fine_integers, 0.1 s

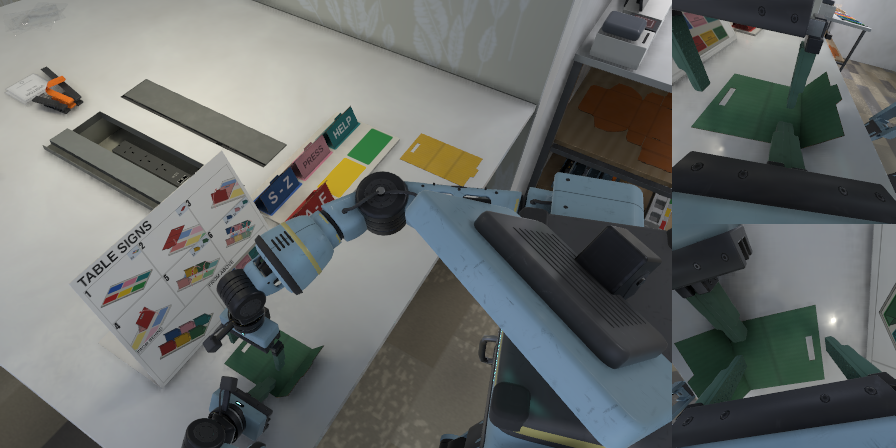R 529 -21 39, -4 0 -100, 97 -26 -4, 110. L 483 33 15, -22 -86 -46, -97 25 -1, 0. Base. Camera 202 481 1141, 19 -61 -77, -95 -30 0
52942,-2099,3892,-24723,-18967,401,10950,48293,3274,1508,13114,-17105,8123,0,0,0,0

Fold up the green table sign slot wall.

53814,-2241,1492,-24764,-19010,293,10951,48010,3497,-349,13436,-17287,7708,0,-1,5,0
